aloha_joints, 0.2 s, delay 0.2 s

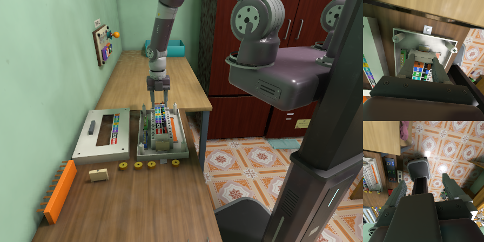R joints -8 14 -1 120 0 47 8, 388 -144 370, 0 0 -100, 0 -100 0, 94. L joints 21 35 57 67 0 23 139, 415 322 81, -1 -1 -100, -34 -94 1, 44. Torso joints 828. Base. Camera -372 630 502, 75 -40 -52, -46 -89 2
[0.359, 0.603, 0.991, 1.165, 0.003, 0.397, 2.431, 0.47, -0.134, 0.242, -0.022, 2.096, 0.000, 0.825, 0.134, 1.00, 0.828, 0.000, 0.000, 0.000]

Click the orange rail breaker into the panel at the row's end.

[0.360, 0.680, 0.985, 1.116, 0.001, 0.377, 2.431, 0.36, -0.137, 0.252, -0.023, 2.086, -0.001, 0.829, 0.137, 1.00, 0.828, 0.000, 0.000, 0.000]
